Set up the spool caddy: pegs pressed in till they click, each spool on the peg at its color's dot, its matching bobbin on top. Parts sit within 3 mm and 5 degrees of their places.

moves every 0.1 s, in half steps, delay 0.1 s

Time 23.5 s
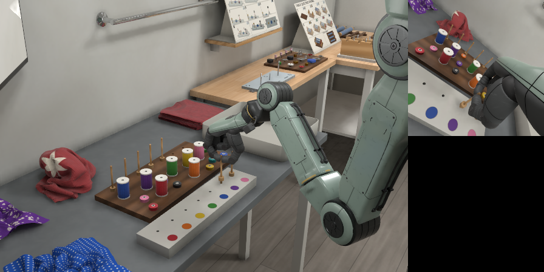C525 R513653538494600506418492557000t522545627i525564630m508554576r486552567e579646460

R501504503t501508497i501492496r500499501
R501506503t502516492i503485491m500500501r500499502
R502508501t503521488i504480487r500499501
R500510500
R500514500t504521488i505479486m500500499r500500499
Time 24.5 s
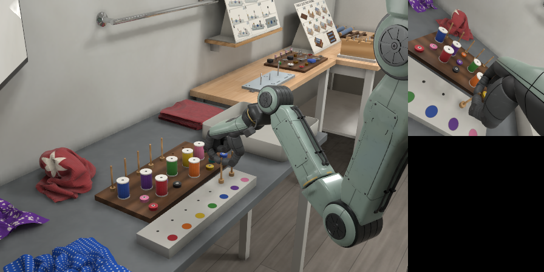C525 R513656538494600506418491557000t522546628i525564630m508554576r486552567e580646459

hold
hold
hold
R500510500t502511495i502489494
R500504500t500500501i500499500
R499502502t500499500i500501500
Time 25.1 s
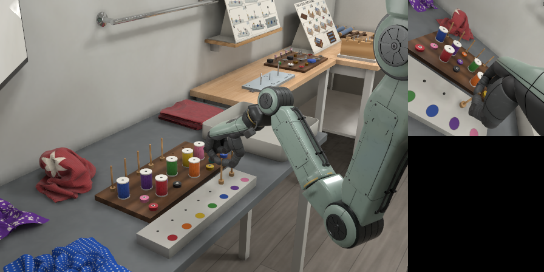C525 R513656538494600506418491557000t522545628i525564630m508554576r486552567e580646458

R500500500
R500498500t500499500i500501500
R500492500i500501500
R497472501t500495500i499505500m500500501r500500501
R491450507t501492500i499510500m500499506r500498505
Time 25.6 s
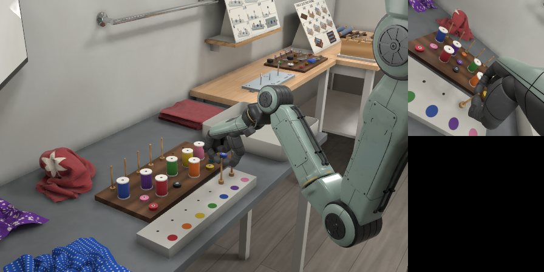C525 R513653538494600506418492557000t522542628i525567630m508554576r486552567e580646460

R469452529i499508500m500498509r500499506
R445466551498500499500t500498500i499504500m500498509r500499506
R429482564t500501500m499500507r500499506
R426492567t500502500r500498505
R426496567500500500500r500498504
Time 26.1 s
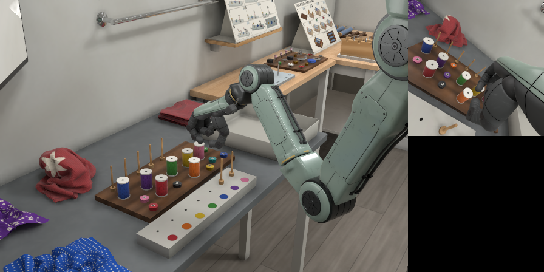C525 R500645550495600505418493557007t522537628i524575630m508552587r486550576e570641473

R426496567m500501502
R426496567i500499500
R426498567499500502500r500500501
R424502567
R427512564
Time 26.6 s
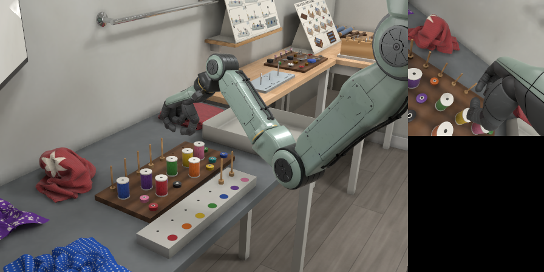C525 R478645570496600503418495557006t522538628i524575631m508553589r486548580e553627493

R443540553
R459564538
R479564520502502501500
R493546506
R500526500
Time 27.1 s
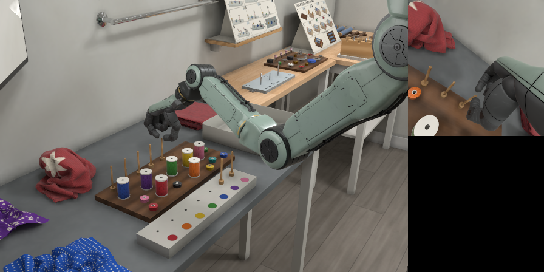C525 R468657579496600502418496557006t522538628i524575631m508553589r486548580e548621498

hold
hold
hold
Ri500498500
R501500498t500504500i501495500
hold
